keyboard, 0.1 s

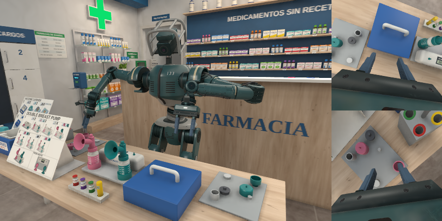R -567 403 1312, -33 92 -19, -49 1 87, 60. L 73 301 843, -19 90 -39, -90 -1 43, 60. Base. Camera 522, 0 23 97, 100 2 0

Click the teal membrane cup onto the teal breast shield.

R> a4 f11 w8 e6 j1 L> d21 f8 s9 q3
